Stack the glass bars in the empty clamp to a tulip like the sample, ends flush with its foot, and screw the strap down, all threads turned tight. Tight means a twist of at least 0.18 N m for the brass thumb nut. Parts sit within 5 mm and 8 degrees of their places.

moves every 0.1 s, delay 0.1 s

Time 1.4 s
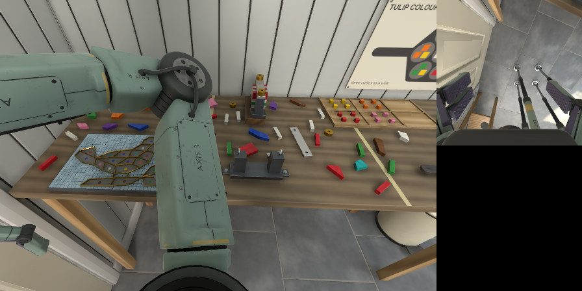C545 R417578267500600500596500529120e480543326

hold
R500497500
R500490500e500491500
R500482500e500482500
R500479500e500478500
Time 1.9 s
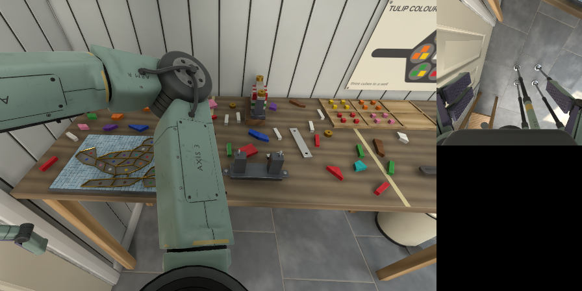C545 R417577267500600500596500529120e480544325

R500482500e500480501
R500488500e500487501
hold
hold
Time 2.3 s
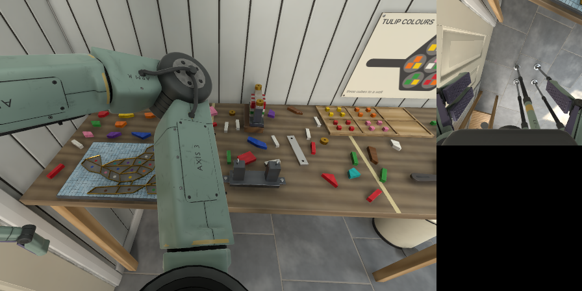C545 R417579267500600500596500529120e480544326

hold
hold
hold
B501501497
B505504486
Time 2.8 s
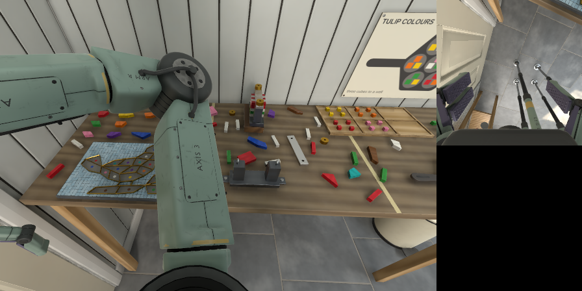C545 R417578267500600500596500529120e480544326

B511509469
B517514452
B521518441
B524520434
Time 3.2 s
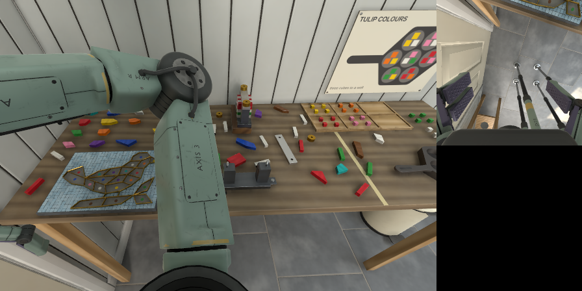C545 R417578267500600500596500529120e478543324

B525520433
B523518439
B519515447
B514511460
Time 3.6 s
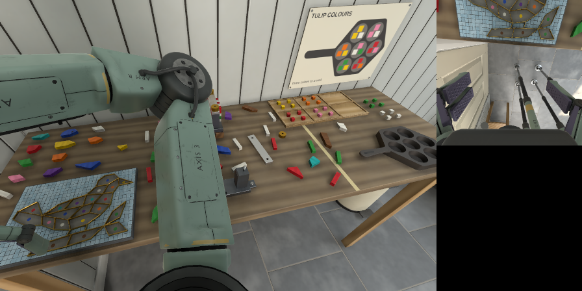C545 R417578267500600500596500529120e480544326

B508507476
hold
hold
hold
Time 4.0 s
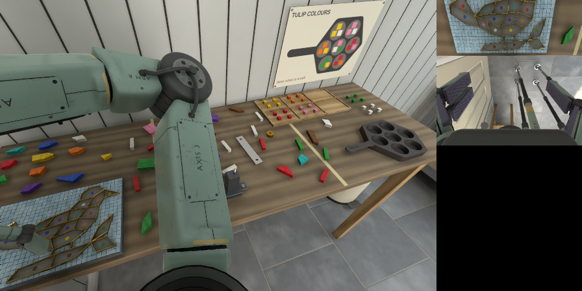C545 R417578267500600500596500529120e480544326

hold
hold
R501502507500503500460
R502504516500507500460
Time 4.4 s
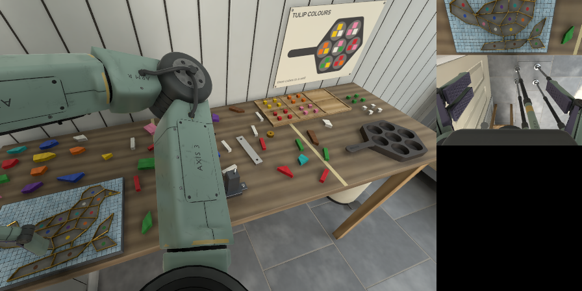C545 R417579268500600500596500528119e481544326

R503507530500513500460
R503510541500518500460
R504512548500521500460e535508504
R505512550500522500463e540496498
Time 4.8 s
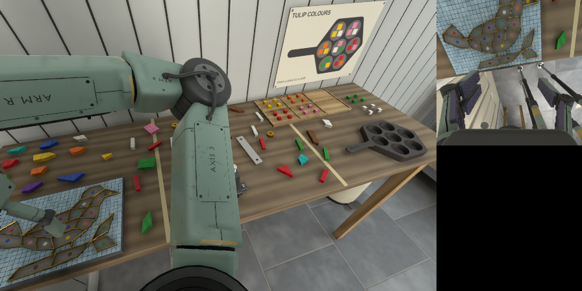C545 R418583283500600500600500504089e493547328

R505512551500523500500e538492495
R504512551501523500500
R504513552501523500500
R504512551500522500500
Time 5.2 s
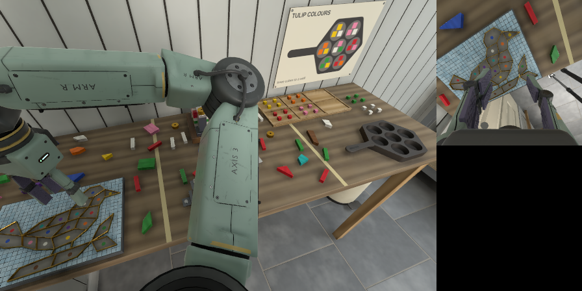C545 R421588305500600500596500471061e506547327

R505512551500522500500
R505512551501523500500
R504513550501522500500
R504512550501522500500
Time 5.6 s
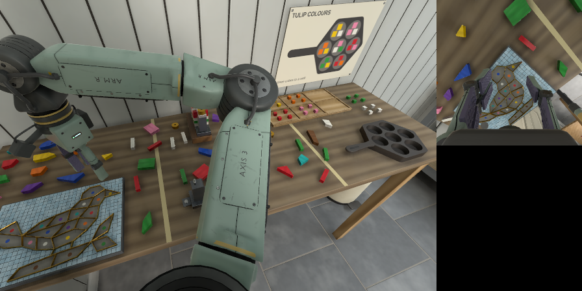C545 R423593327501600499581499442061e511549327

R504512551501522501500
R504512551501522501500
R504513550501522500500
R503512549501522500500
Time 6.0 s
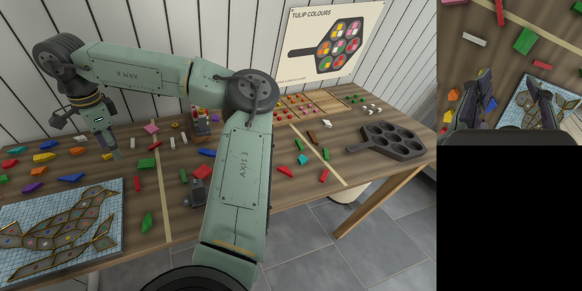C545 R425599348500600499559499419061e512552327

R503512550501522500500
R503511546501521500500
R501508534501515500500
R500505522501510500500
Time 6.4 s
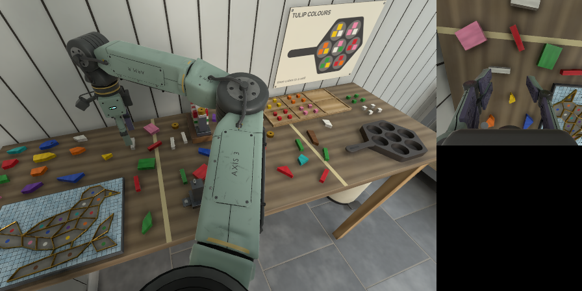C545 R427603367500600499533499406061e507554329

R500502510
hold
R499500500
hold
hold
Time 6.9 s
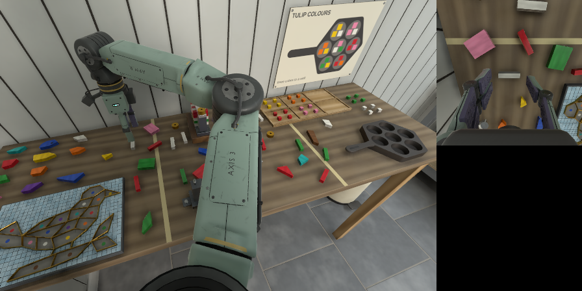C545 R427604369500600500529500404061e506554329

hold
R499505499
R498512499
R499520499
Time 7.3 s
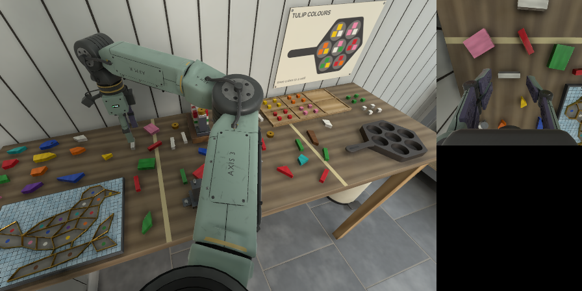C545 R426606369500600500529500404061e507555329

R499525500
R500521500
R500515500
R500506500
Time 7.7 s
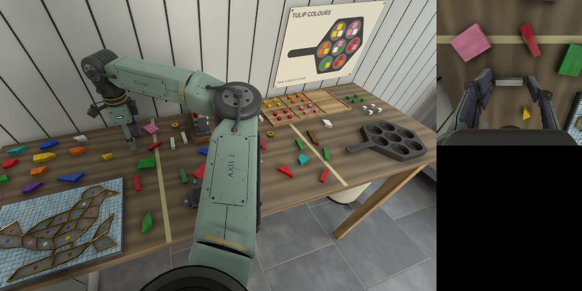C545 R426615369500600500529500404061e507559330

hold
hold
R500500499500500501483
R500501500
R500501500
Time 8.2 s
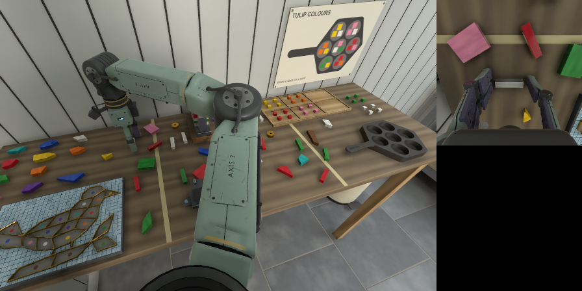C545 R426615369500600500529500404057e508560330

hold
hold
hold
R500500500500500500493
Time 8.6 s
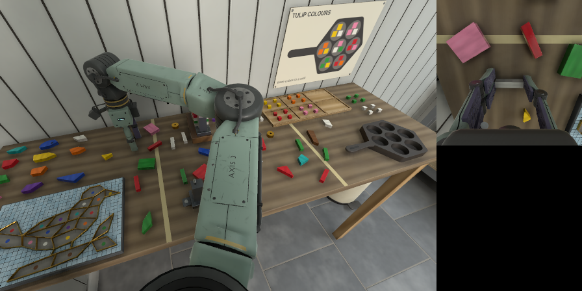C545 R426615369499600500529500404049e508560330

R500500500500500500504
R500498500
R500491500
R501482499
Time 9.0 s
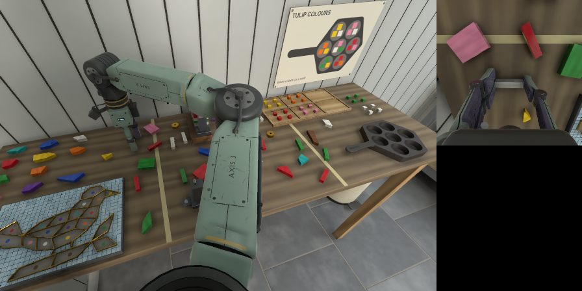C545 R426615369500600500529500404049e508560330

R508471495
R518464490
R532470482
R543480475
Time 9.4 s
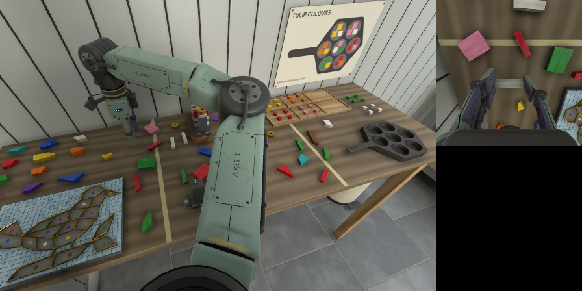C545 R431602366499600501529501404049e515553327

R547487471
R547488471
R548489471499500499500
R549490471
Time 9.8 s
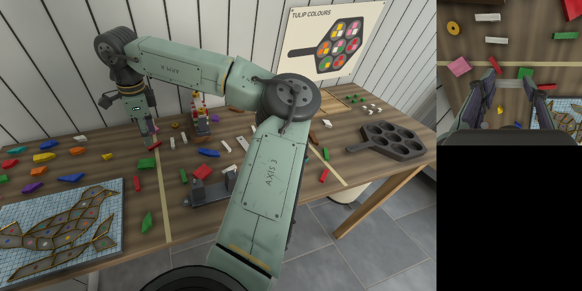C545 R450597354499600501529501404049e536550317

R548490472
R548489471
R548489471
R548489471
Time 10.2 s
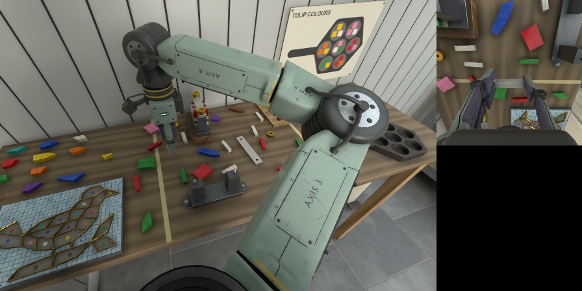C545 R471592342500600501529501404049e554550303

R548491472e536493453
R548493472e534493449
R547496471e531500449
R544499473e526497447
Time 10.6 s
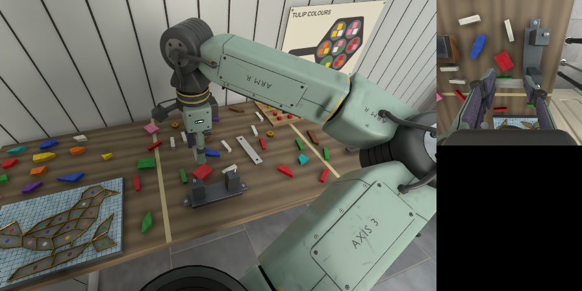C545 R490588330500600501529501404049e568549282

R535500479e518495455
R523499486e511499471
R511500494
hold
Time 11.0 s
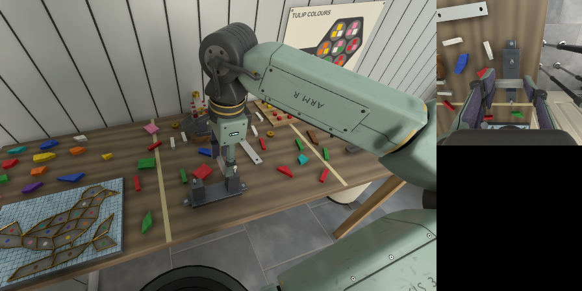C545 R502588322500600501529501404049e573548270

hold
R500500500
R500502500
R500507500
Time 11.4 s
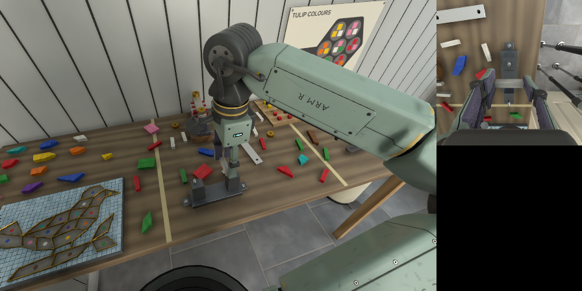C545 R503588322500600500529500404049e574548269

R499514500
R499526500
R499535500
R500538500
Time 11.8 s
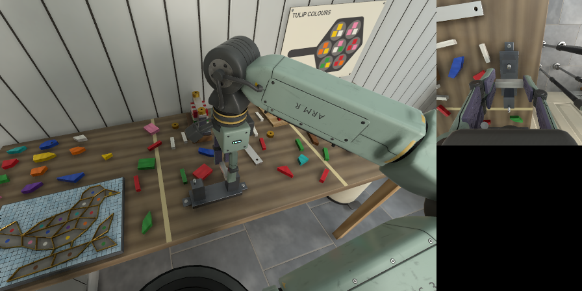C545 R503594322500600500529500404049e574551269

R500535500
R500528500
R500519500
R501510500
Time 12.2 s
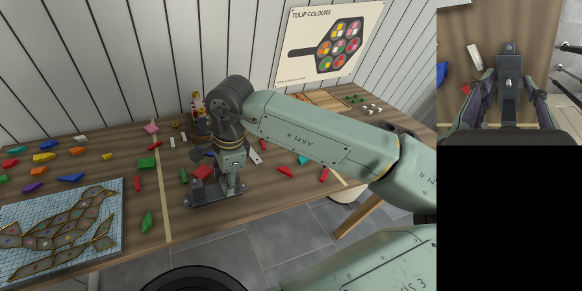C545 R503609322500600500529500404049e576558270

R502505500
hold
hold
hold
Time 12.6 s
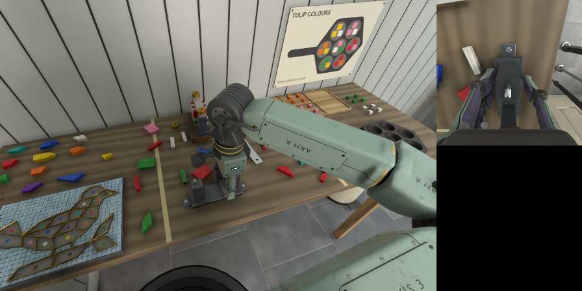C545 R504612322500600500529500404049e577560269

R500501501500500500510
hold
R500500500
hold
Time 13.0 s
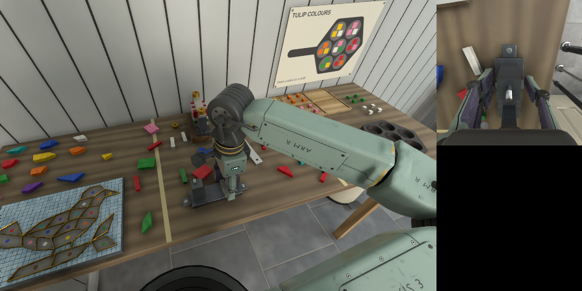C545 R504612322500600500529500404059e577560269

R500495500
R500487500
R500474500
R500459500
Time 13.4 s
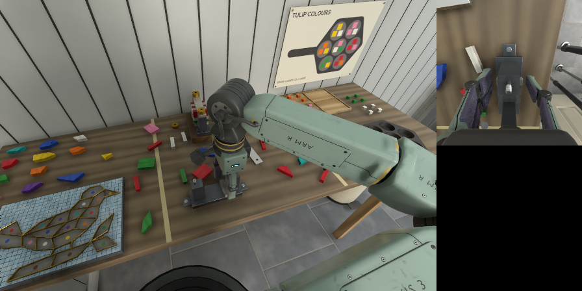C545 R504606322500600500529500404059e576557269

R497450502500503500503
R490450504500508500503
R479463508500517500503e481462513
R466484513499527500500e478471526
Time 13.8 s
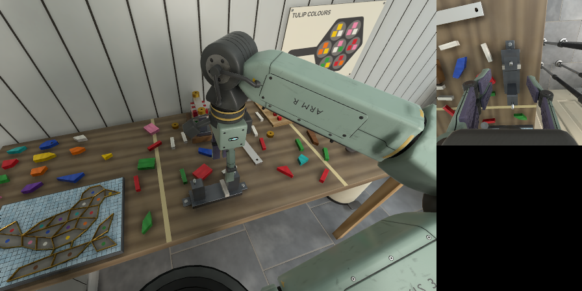C545 R499587324500600501517501402062e571545272

R459501516499533500500e475482536
R457507517500535500500e475491540
R456508517500536500500e474501545
R456510516501536501500e472507545
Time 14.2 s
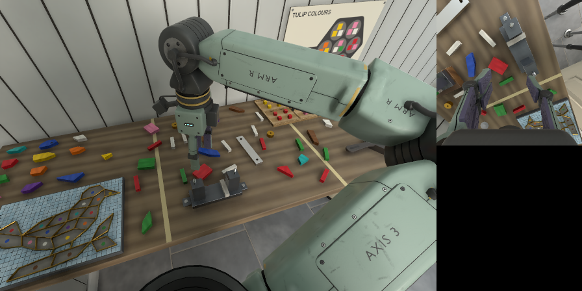C545 R482589330500600500468500405062e560540288

R456515517501536501500e470511544
R457517517500535500500e469506538
R456518517500536500500e466509538
R456518517501536500500e465508534
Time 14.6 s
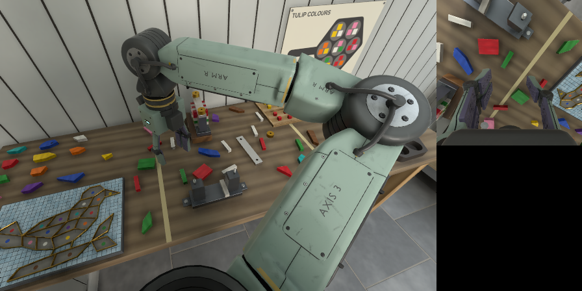C545 R464595338501600499426500433062e547543306

R456519517501536501500e465514533
R457518517501535501500e464510528
R464516514501529501500
R475511510501521500500
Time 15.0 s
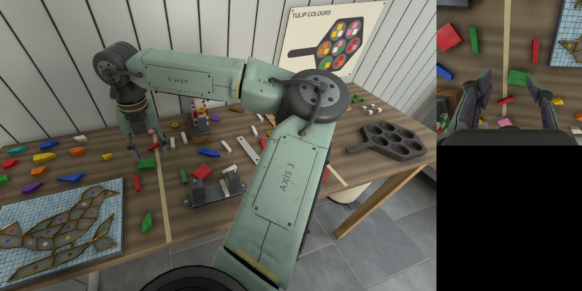C545 R446602344500600499403500475062e532546317

R486506506501513501500
R495502502501505501500
hold
R500500500500500500500
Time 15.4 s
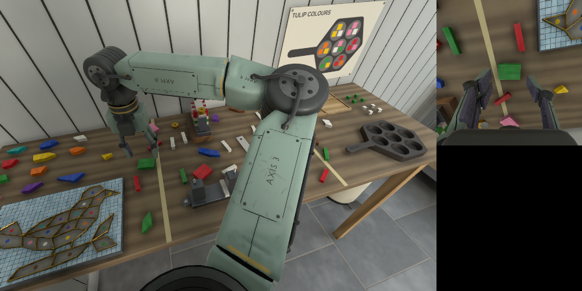C545 R442604346500600500401500487062e529546319

hold
hold
R500505500
R500511500
